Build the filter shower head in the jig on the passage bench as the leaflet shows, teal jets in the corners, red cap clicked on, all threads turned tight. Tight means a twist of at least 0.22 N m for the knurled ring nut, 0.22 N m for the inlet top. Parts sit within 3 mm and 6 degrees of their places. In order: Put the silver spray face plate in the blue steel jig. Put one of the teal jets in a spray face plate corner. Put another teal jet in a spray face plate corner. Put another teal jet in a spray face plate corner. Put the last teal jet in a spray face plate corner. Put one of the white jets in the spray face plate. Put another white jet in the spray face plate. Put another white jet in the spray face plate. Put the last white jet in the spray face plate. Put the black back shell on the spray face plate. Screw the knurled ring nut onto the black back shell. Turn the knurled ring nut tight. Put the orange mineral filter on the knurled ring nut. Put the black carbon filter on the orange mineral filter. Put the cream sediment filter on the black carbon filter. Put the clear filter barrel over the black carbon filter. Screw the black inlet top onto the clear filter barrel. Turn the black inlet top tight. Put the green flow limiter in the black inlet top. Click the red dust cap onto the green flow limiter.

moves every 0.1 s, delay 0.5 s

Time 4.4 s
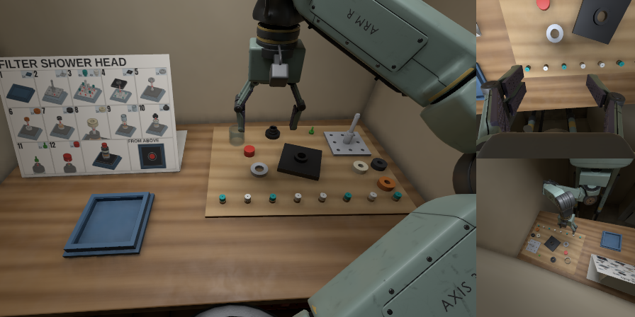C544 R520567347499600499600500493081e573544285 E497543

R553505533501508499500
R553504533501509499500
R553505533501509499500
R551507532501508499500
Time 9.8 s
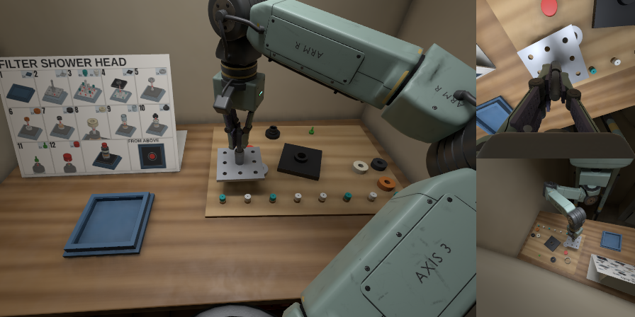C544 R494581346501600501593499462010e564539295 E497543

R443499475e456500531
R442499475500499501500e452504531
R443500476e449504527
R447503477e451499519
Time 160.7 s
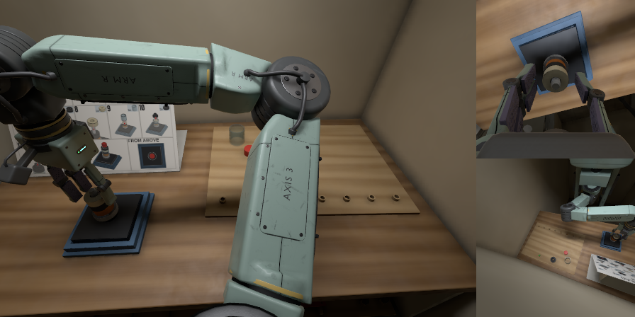C544 R430588316500600500596500473058e518544326 E497543

R544504545500494499500e533515494
R542507544500494499500e531502487
R542507544500494499500e528502487
R543507545501495499500e524503488
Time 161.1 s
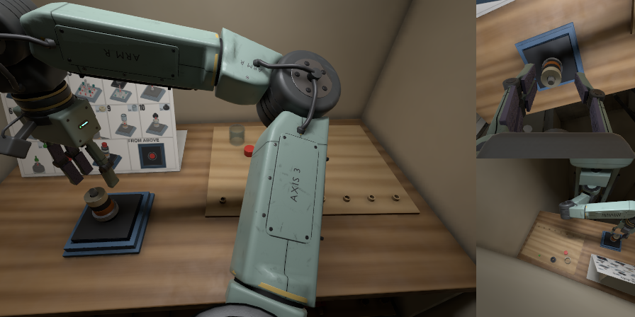C544 R435579322500600500597500475058e522543325 E497543

R544507545501495500500e522499487
R542507544501494500500e517501490
R543507545501494499500
R542508545501494499500
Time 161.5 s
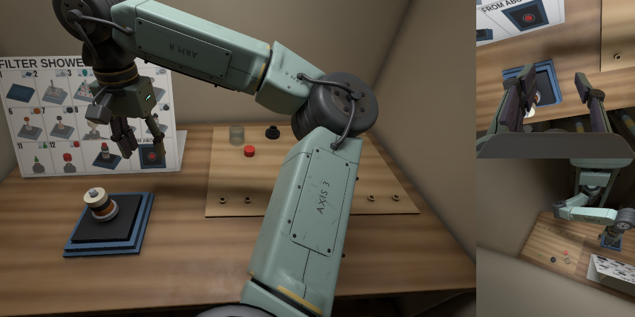C544 R455581343500600499599500485058e539549320 E497543

R542508544500495500500e505498495
R542508543501495500500e502495497
R538509540501495499500e499504502
R528518531501496499500e500510504
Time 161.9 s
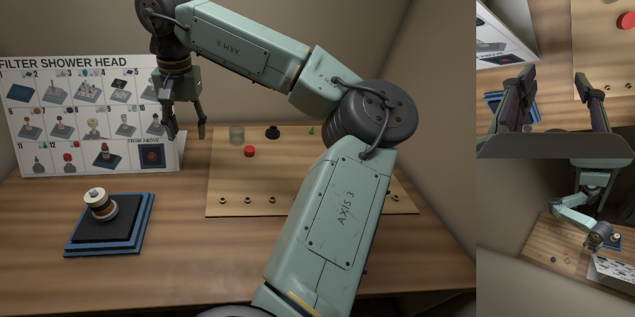C544 R474583363500600500600500493058e547551317 E497543

R515524518
R507519508
R501512502501499500500
hold
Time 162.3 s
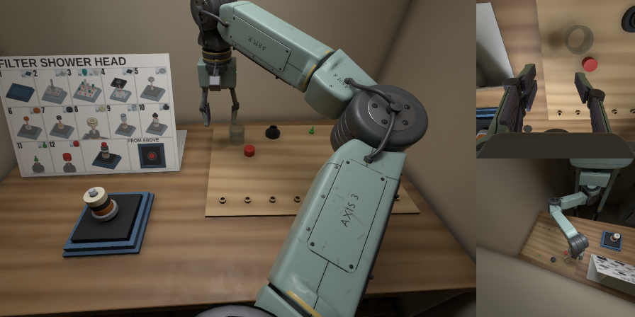C544 R492587382500600499600500501058e548551317 E497543

R499502500
hold
hold
R500508500
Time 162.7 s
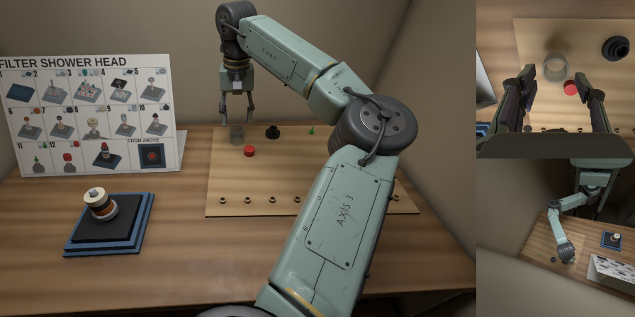C544 R498595389500600499600500504058e549555317 E497543

R500517499
R500521499
R500519500
R500512500
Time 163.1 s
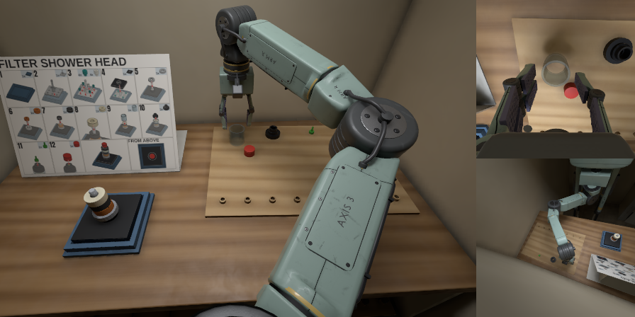C544 R498596389500600500600500505058e549556317 E497543

R500504500
hold
hold
R500500500500500500485
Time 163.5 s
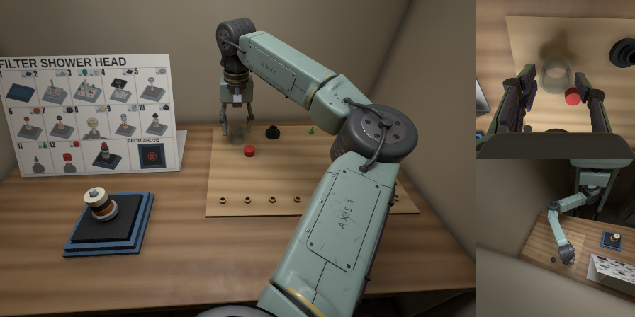C544 R498603388500600500600500505058e551559317 E497543

hold
hold
hold
hold
hold
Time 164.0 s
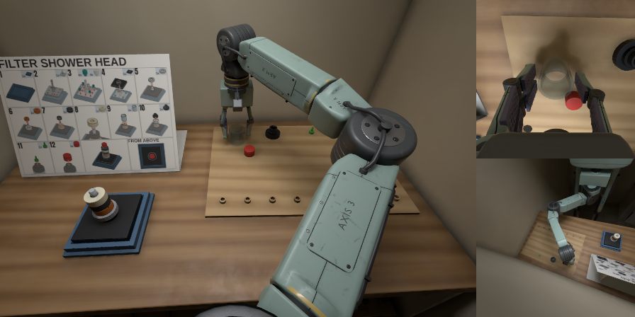C544 R498604388500600500600500505058e551560317 E497543

R500497500
R500491500
R497483497
R493477492
R483474483
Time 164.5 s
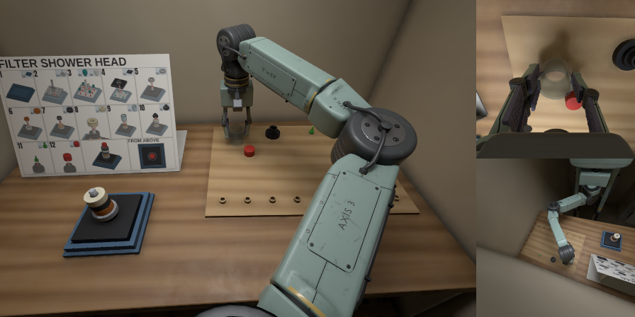C544 R498604388500600500600500505047e551560317 E497543

R470477470
R462481461
R460484458
R459484457
